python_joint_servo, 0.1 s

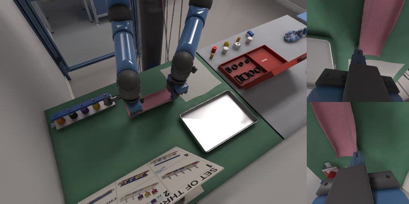R joints 6 15 75 0 -90 -106, 521 -264 891, 0 0 -100, 98 18 0, 2. L joints -34 23 63 0 -86 -46, 485 -59 891, 0 -1 -100, -98 -17 0, 2. Torso joints 831. Base. Camera 869 -288 1530, -50 16 -85, 28 96 2
right.servo_j([0.108, 0.257, 1.308, 0.001, -1.570, -1.856])
right.gripper.move(0.002)
left.servo_j([-0.592, 0.401, 1.094, 0.007, -1.492, -0.803])
left.gripper.move(0.002)
torso.move(0.831)
base.move(0.000, 0.000, 0.000)

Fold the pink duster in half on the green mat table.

right.servo_j([0.100, 0.307, 1.159, 0.001, -1.464, -1.848])
right.gripper.move(0.001)
left.servo_j([-0.574, 0.454, 0.929, 0.006, -1.375, -0.822])
left.gripper.move(0.003)
